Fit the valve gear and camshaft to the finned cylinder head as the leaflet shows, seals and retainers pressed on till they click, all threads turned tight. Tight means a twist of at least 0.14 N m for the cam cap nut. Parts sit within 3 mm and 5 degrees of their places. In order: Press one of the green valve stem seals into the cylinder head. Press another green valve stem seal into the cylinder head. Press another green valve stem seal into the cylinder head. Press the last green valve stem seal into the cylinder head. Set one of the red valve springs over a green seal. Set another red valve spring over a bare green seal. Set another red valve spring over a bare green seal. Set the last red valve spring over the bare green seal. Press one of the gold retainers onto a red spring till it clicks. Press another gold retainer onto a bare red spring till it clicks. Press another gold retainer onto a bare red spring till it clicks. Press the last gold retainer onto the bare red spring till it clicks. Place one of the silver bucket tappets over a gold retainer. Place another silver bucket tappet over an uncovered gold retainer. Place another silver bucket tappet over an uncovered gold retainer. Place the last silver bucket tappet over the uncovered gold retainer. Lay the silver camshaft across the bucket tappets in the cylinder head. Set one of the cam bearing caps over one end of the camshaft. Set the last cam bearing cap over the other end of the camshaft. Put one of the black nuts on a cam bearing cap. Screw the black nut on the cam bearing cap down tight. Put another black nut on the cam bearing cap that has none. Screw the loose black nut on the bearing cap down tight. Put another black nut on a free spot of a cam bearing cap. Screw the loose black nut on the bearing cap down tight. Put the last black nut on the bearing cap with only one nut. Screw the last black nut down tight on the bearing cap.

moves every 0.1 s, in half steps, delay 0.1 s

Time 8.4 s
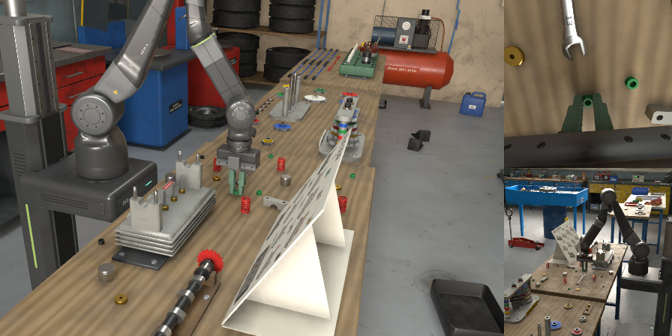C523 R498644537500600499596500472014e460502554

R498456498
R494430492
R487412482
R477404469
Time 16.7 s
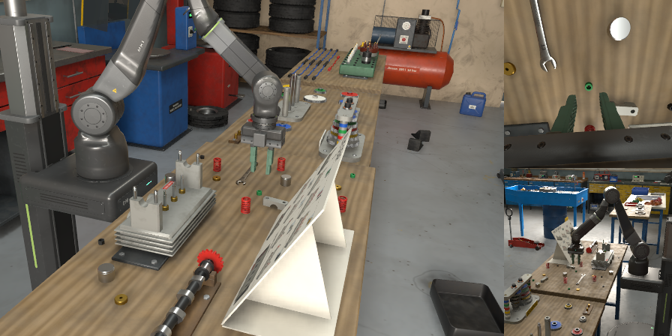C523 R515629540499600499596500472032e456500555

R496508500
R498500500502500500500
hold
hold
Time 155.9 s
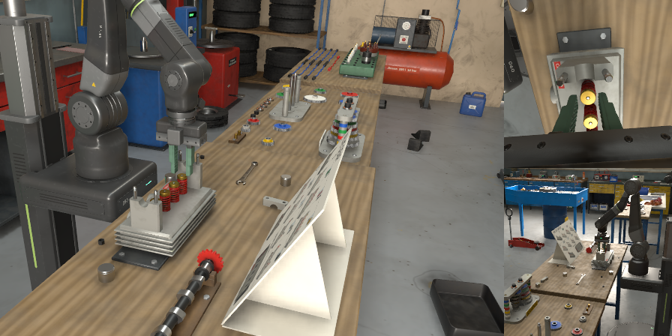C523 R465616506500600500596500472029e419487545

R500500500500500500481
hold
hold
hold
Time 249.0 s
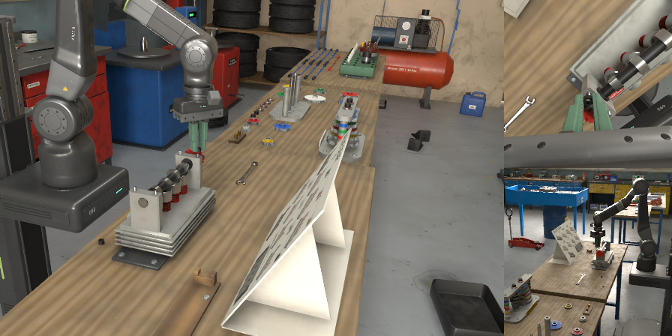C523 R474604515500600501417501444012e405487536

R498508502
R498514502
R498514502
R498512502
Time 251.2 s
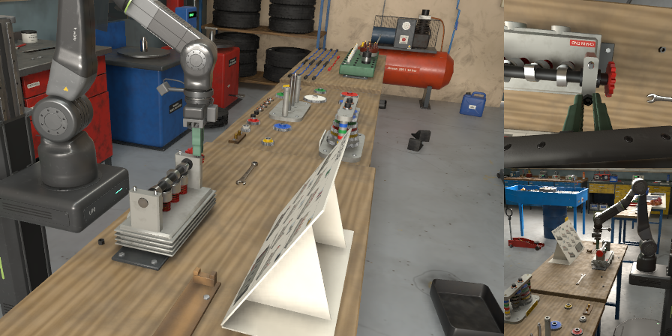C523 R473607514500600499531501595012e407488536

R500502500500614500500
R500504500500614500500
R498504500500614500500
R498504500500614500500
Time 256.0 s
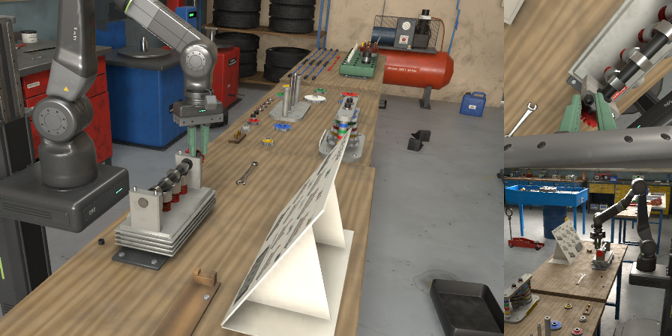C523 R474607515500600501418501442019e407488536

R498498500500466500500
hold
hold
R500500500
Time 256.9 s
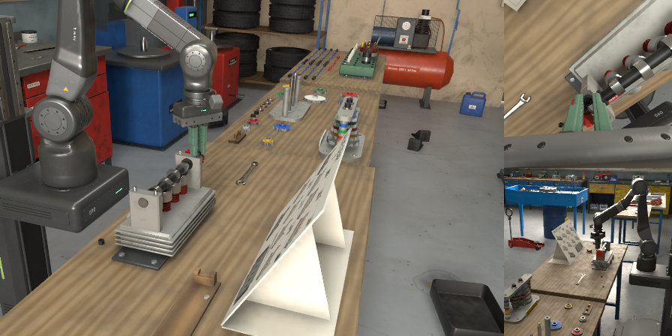C523 R473607515500600501410500456012e407488536

R500500500500620500500
R500500500500620500500
R498500500500618500500
R498500500500618500500
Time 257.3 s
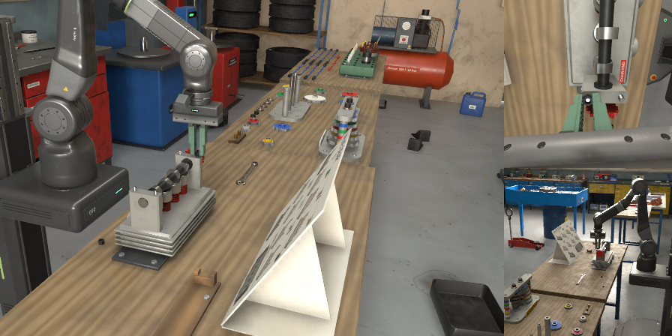C523 R473607515500600500405500530012e407488536

R498500500500620500500
R498500500500620500500
R498500500500620500500
R498500502500618500500
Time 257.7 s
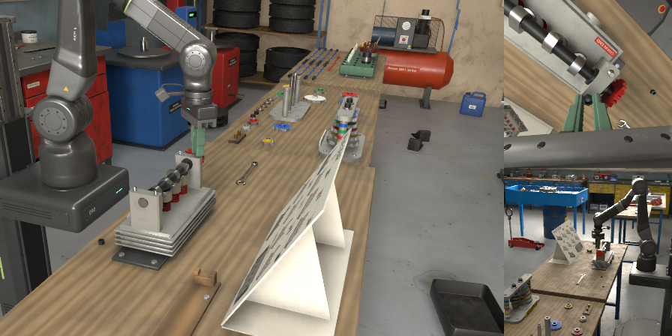C523 R474607515500600500472500596012e407488536

R498500502500618500500
R498500502500620500500
R498500502500620500500
R498500502500620500500
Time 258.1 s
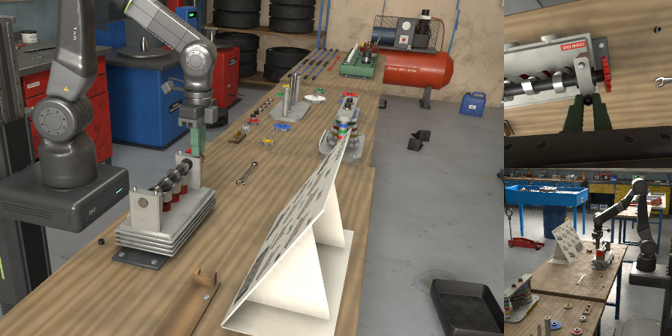C523 R474607514500600499556501583012e407488536

R498500502502618500500
R500500502502618500500
R500500502500620500500
R500500502500620500500
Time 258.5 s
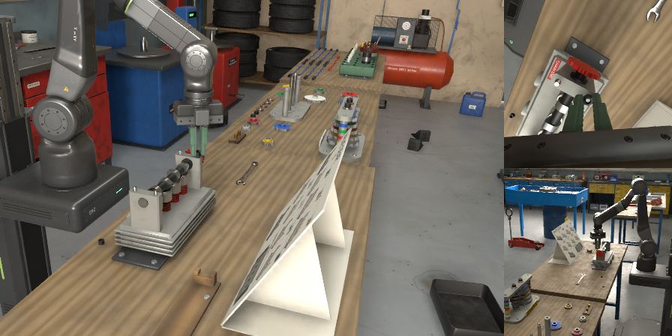C523 R473607514499600500599501511012e407488536

R500500502500620500500
R500500502500620498500
R500500502500618498500
R500500502500616500500
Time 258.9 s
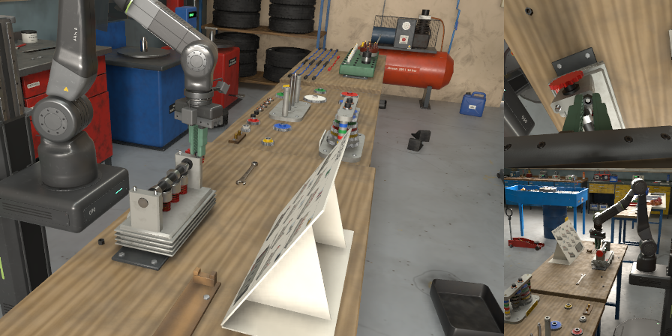C523 R473607514499600500572500430012e407488536

R500500502500580500500
R500500502500534498500
hold
hold
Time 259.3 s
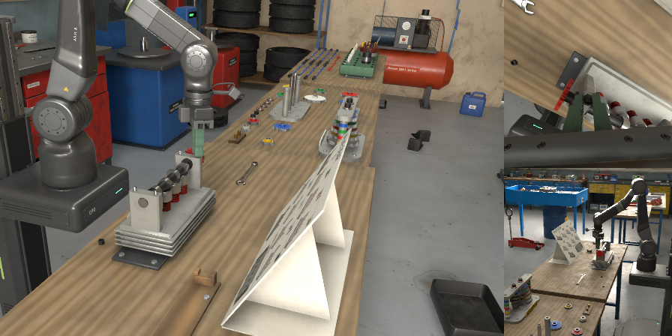C523 R473607514500600500532500405012e407488536

R500500502500498500510
R500500502500498500507
hold
hold
hold
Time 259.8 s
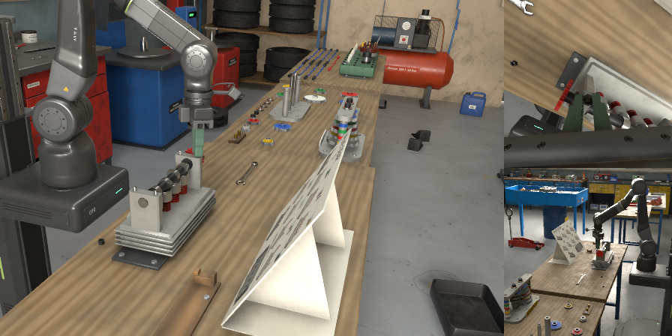C523 R473607515499600500532500405021e407488536

R500500500
R500500500500498500500
R500500500500462500500
R498498500500414500500
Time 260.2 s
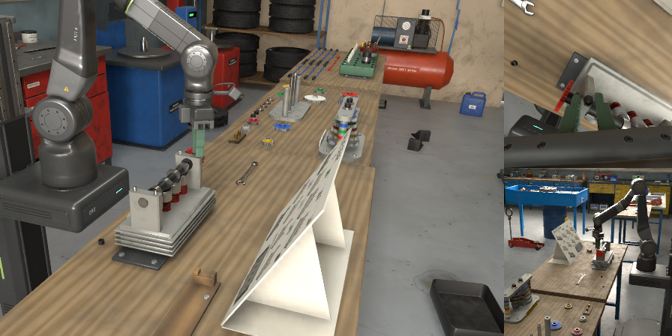C523 R474607515499600500536500407019e407488536

R498498500502388500500
R498498500502382500500
R500500500500380500500
R500500500500380500500
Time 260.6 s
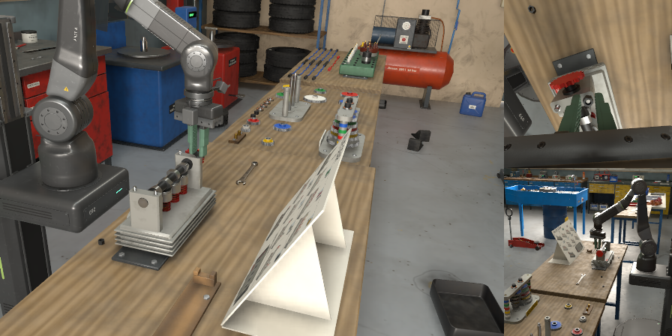C523 R474607515499600500592501461019e407488536

R498500500500382500500
R498500500500382500500
R498498500500380500500
R500498500500380500500
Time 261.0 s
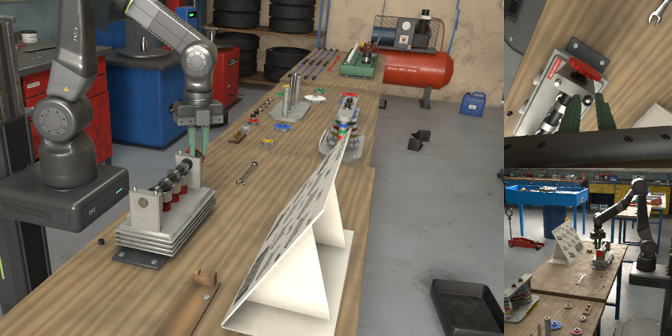C523 R474607515500600500589501546019e407488536

R500500500500382500500
R498500500500382500500
R498500500500380500500
R498498500500380500500
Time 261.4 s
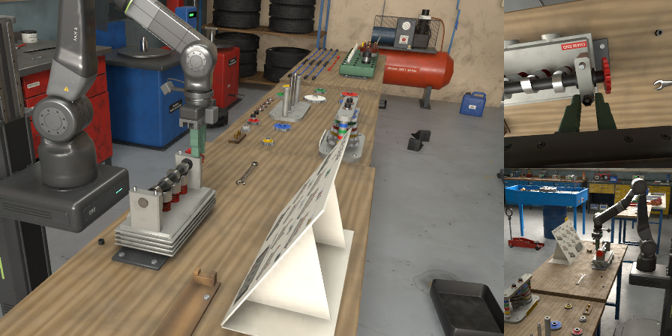C523 R474607515500600500511500599019e407488536

R498500500500382500500
R498500500500382500500
R500500500500382500500
R500498500500380500500
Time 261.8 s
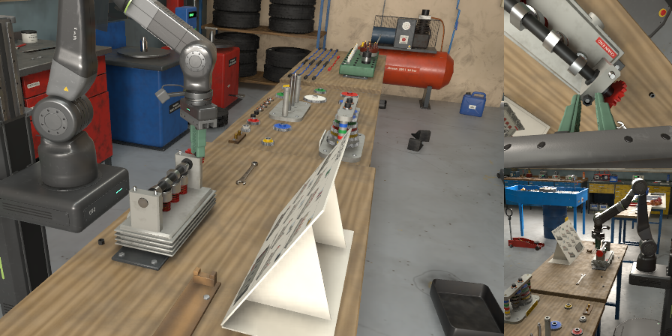C523 R474607515500600500431500573019e407488536

R498498500500380500500
R498500500500382500500
R498500500500382500500
R500500500500382500500
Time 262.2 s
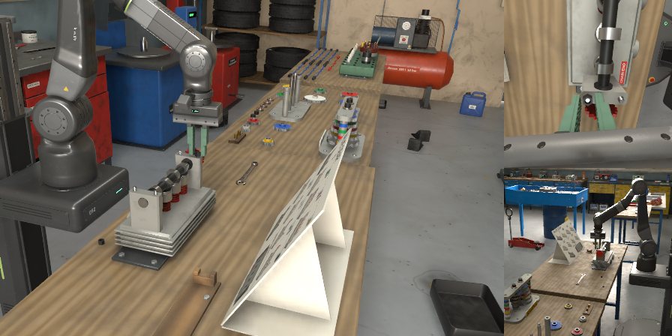C523 R473607515500600500400500494019e407488536

R500498500500380500500
R500500500500384500481
R498500500500420498500
R498500500500466498500
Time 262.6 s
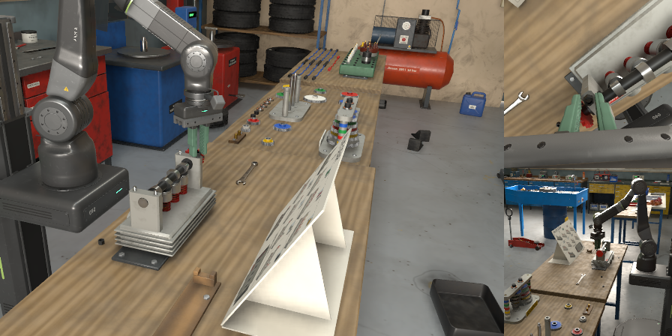C523 R474607515500600500432500426019e407488536

hold
hold
R500498500
R500498500500504500500
R500498500500540500500
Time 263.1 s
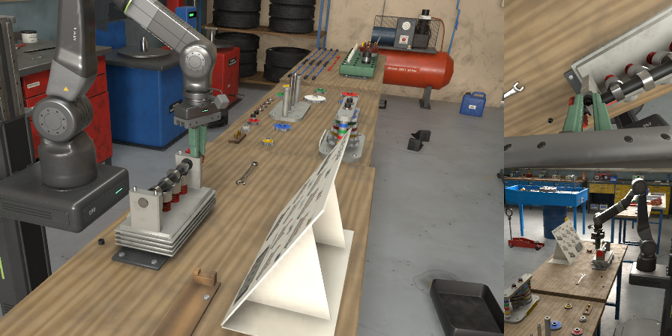C523 R473607515500600500435500424012e407488536

R500498500500584500500
R500498500500610500500
R500498500500618500500
R500498500500620500500
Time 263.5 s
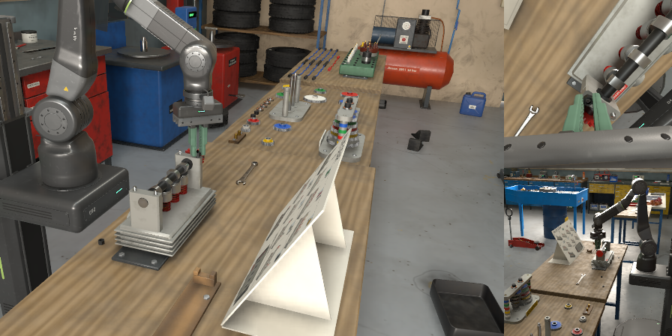C523 R473607515500600500403500476012e407488536

R500498500500618500500
R498498500500618500500
R498498500500618500500
R498498500500620500500
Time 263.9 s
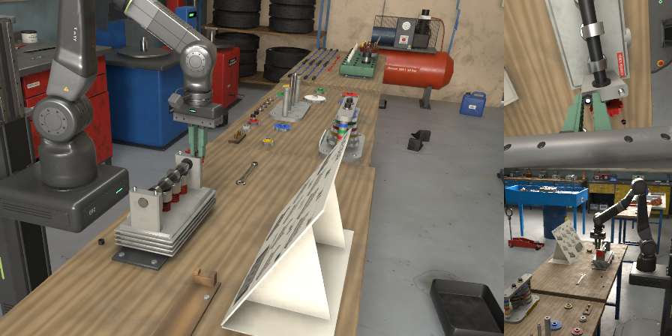C523 R474607515500600500419501559012e407488536

R498498500500620500500
R498498500500618500500
R498498502500618500500
R498498502500618500500
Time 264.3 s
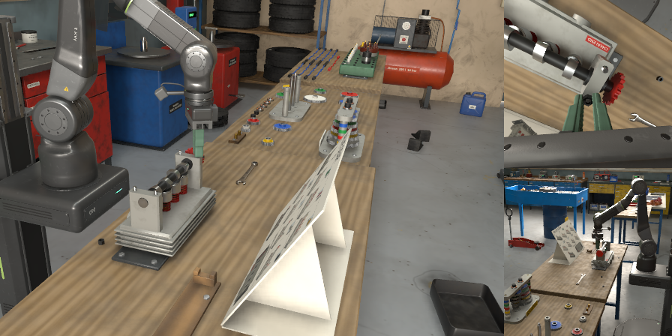C523 R474607515500600499493501600012e407488536

R498498502500618500500
R498498502500620500500
R498498502500620500500
R498498502500618500500
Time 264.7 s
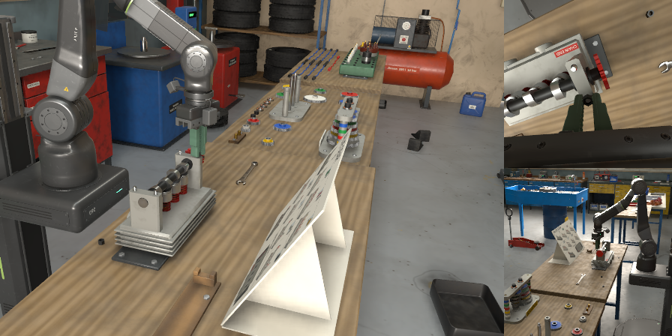C523 R474607514500600499564501577012e407488536

R498500502500618500500
R500500502500618500500
R500500502500618500500
R500500502500620498500
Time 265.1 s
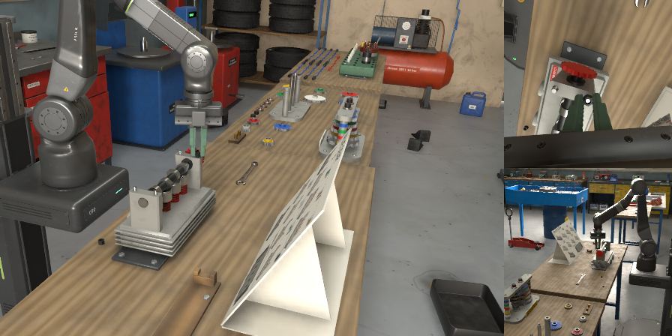C523 R473607514499600500600501501012e408488536

R500500502500620498500
R500500502500618500500
R500500502500616500500
R500498502500580500500
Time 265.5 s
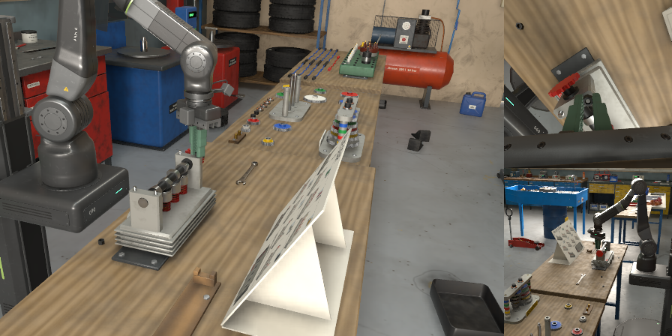C523 R473607514499600500565501424012e408488536

R500498502500534498500
hold
hold
R500498502500500500510
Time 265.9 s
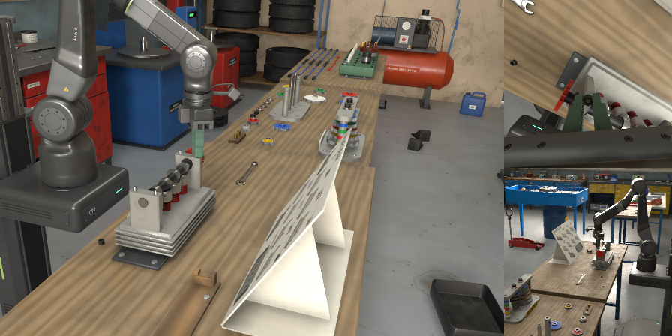C523 R473607514500600500534500406012e407488536

R500498502500500500507
hold
hold
R500500500500494500500
R500500500500460500500
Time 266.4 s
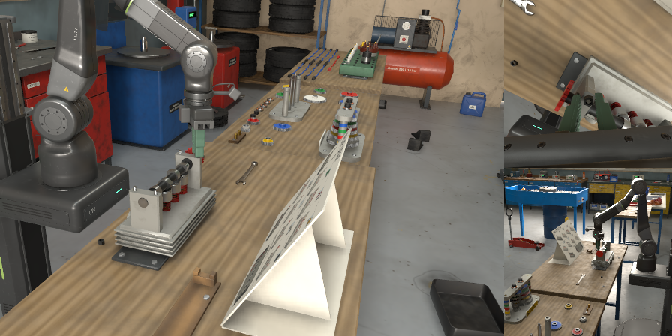C523 R474607515500600500534500406019e407488536

R500500500500414500500
R498498500500388500500
R498500500502382500500
R498500500502382500500
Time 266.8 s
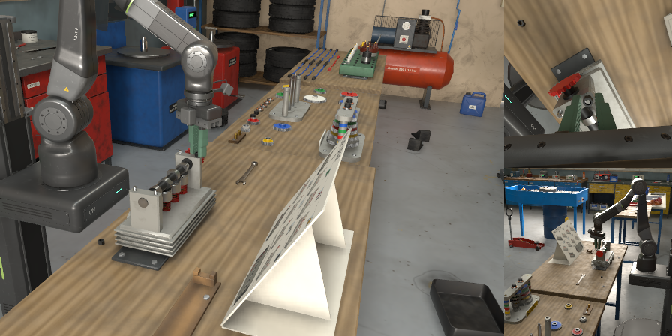C523 R474607515499600500582500443019e408488536

R500500500500380500500
R498498500500380500500
R498498500500382500500
R498500500500382500500
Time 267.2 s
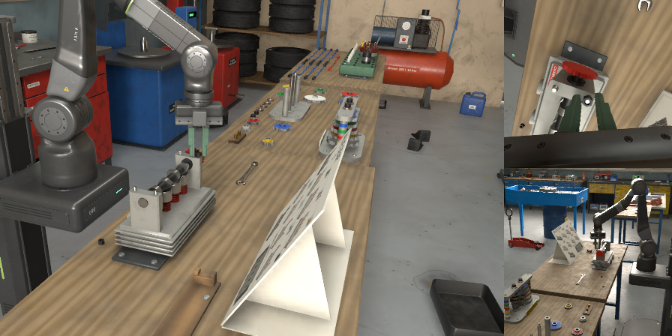C523 R474607515499600500596501527019e408488536

R500500500500380500500
R500500500500380500500
R498498500500382500500
R498498500500382500500
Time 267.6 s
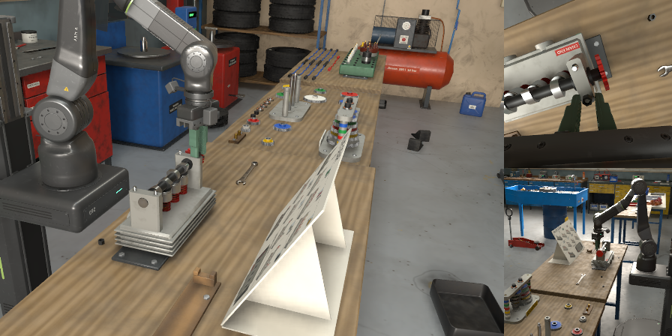C523 R474607515500600500531500595019e407488536

R498500500500380500500
R498500500500380500500
R498500500500382500500
R500498500500382500500
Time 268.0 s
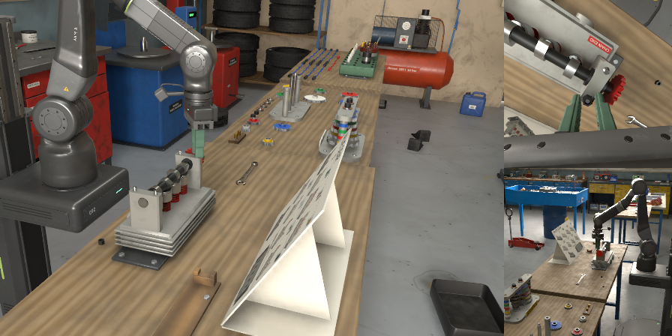C523 R473607515500600500457500590019e407488536

R500500500500382500500
R498500500500380500500
R498500500500380500500
R498498500500382500500
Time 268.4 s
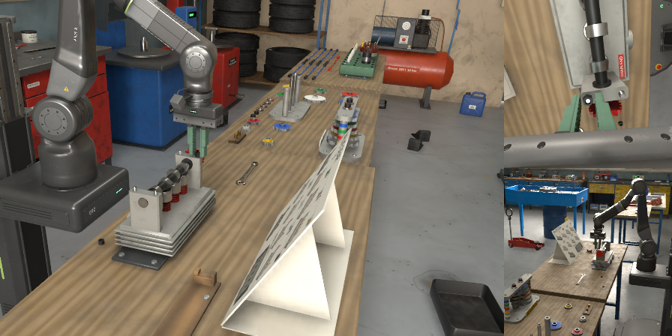C523 R473608515500600500403500525019e407488536

R500498500500382500500
R500500500500380498500
R500500500500384498481
R498498500500420500500
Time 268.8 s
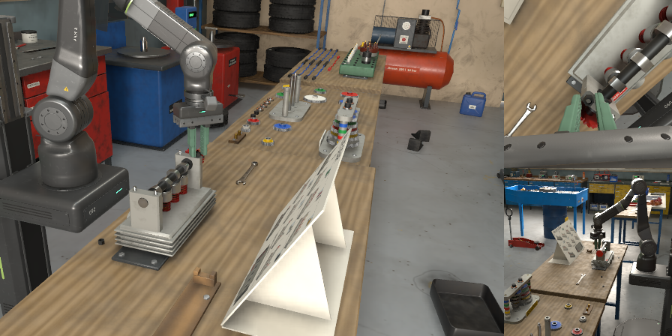C523 R474608515500600500425501434019e407488536

R498498500500466500500
hold
R500500500500504500500
R500500500500540500500
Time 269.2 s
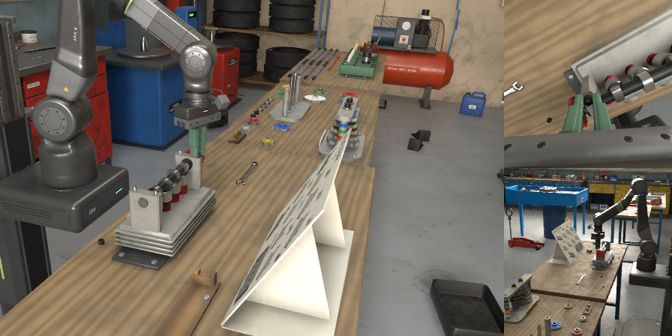C523 R473607515500600500436500423012e407488536

R500500500500586500500
R500500500500612500500
R500500500500618500500
R500500500500618500500
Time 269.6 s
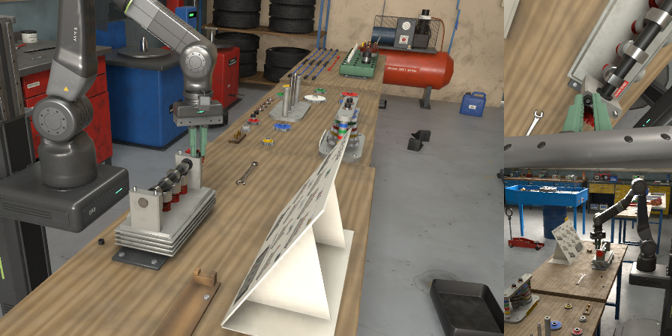C523 R473607515500600500401500486012e407488536

R500500500500620500500
R500500500500620500500
R498500500500618500500
R498500500500618500500
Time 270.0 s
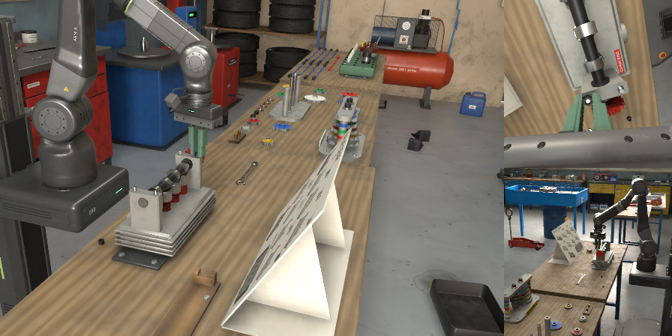C523 R473608515500600500419500559012e407488536

R498500502500620500500
R498500502500620500500
R498500502500618500500
R498500502500618500500
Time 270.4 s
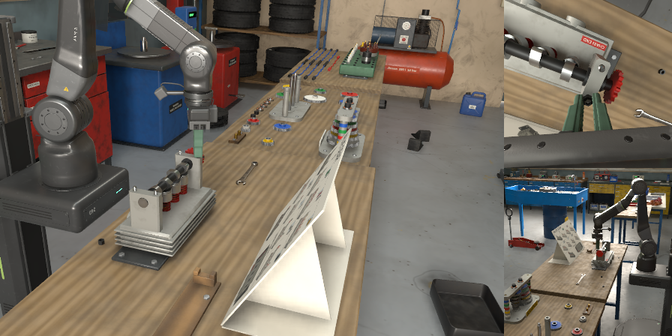C523 R474608514500600500504500600012e407488536

R498500502500620500500
R500500502500620500500
R500500502500618500500
R500500502500618500500
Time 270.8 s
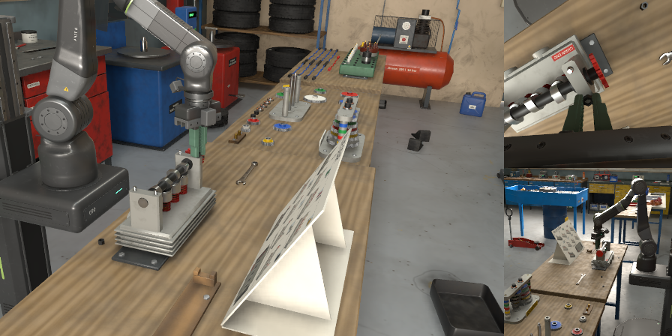C523 R473608514500600499572501570012e407488536

R500500502500620500500
R500500502500620500500
R500500502500618500500
R500500502500618498500
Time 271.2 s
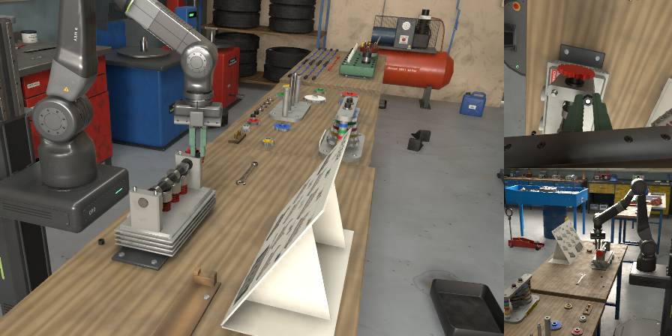C523 R473608514499600500599501490012e408488536

R500500502500620498500
R500500502500620498500
R500500502500616500500
R500500502500580500500
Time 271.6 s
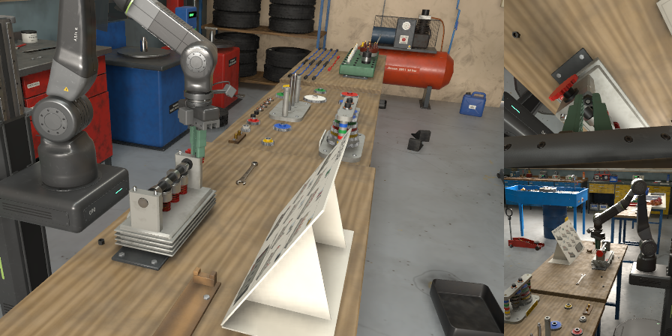C523 R473608514499600500556500417012e408488536

R500500502500534500500
hold
hold
R500500502500498498510
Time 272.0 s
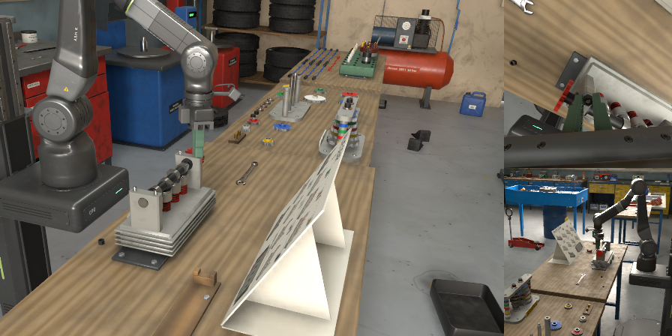C523 R473608514499600500533500406012e408488536

R500500502500498498507
hold
hold
hold
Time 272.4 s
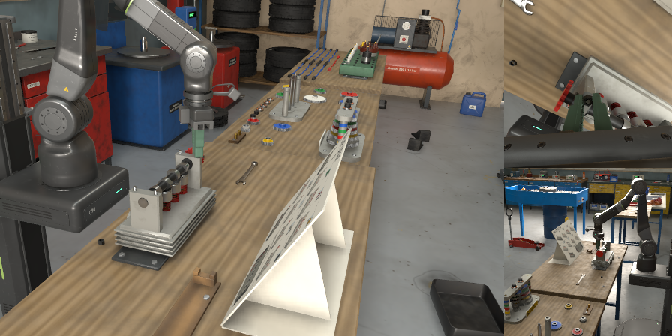C523 R473608515500600500534500406018e408488536

hold
R498498500500496500500
R498498500500462500500
R500500500500416500500
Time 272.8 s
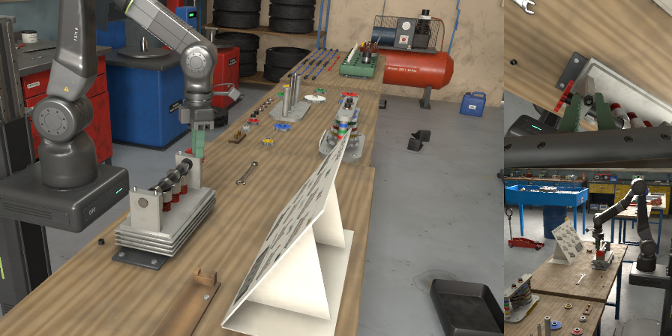C523 R473608515500600500544500410019e407488536

R500500500500388500500
R500500500500380500500
R498498500500380500500
R498498500500382500500
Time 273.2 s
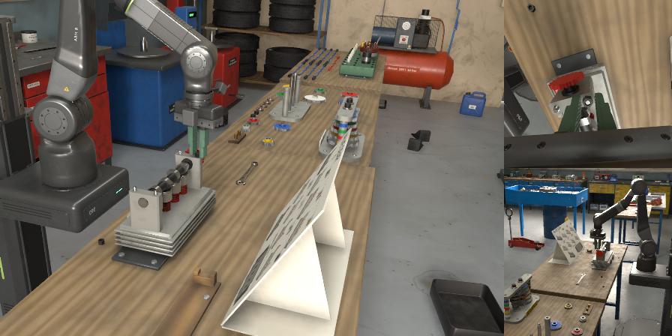C523 R474608515500600500593500463019e408488536

R498500500500382500500
R498500500500380500500
R498500500500380502500
R500498500500382500500
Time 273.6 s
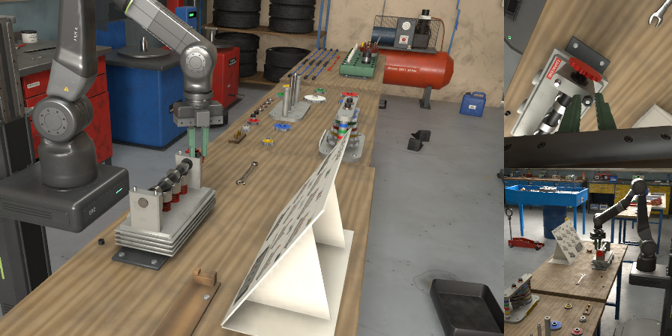C523 R473608515500600500588500547019e407488536

R500500500500382500500
R498500500500382500500
R498500500500380500500
R498498500500380500500
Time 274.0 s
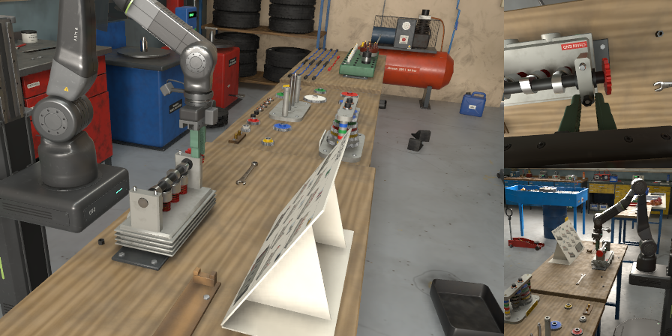C523 R473608515500600500521500598019e408488536

R498498500500382500500
R500500500500382500500
R500500500500380500500
R500500500500380500500
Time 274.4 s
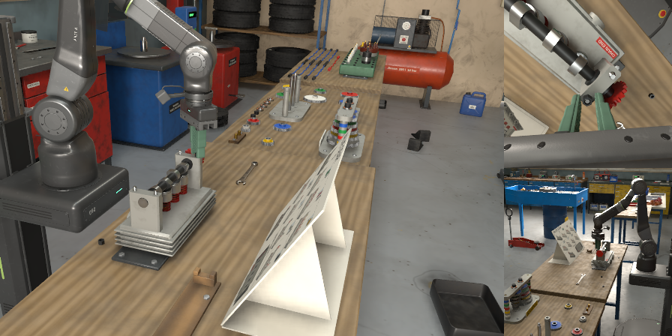C523 R474608515500600500430500572019e408488536

R498498500500382500500
R498498500500382498500
R498500500500380498500
R498500498500380500500
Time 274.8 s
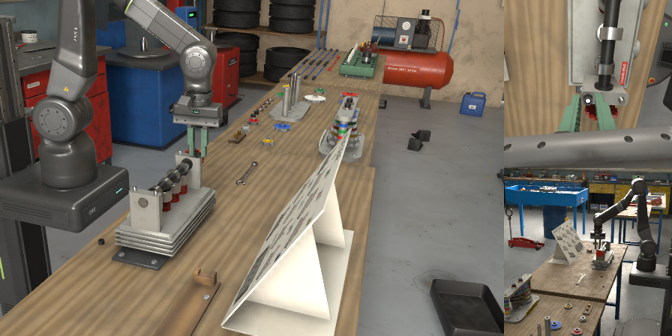C523 R473608515501600500400501492019e407488536

R500500498500382500500
R500498500500386500481
R498498500500420500500
R498500500500466500500
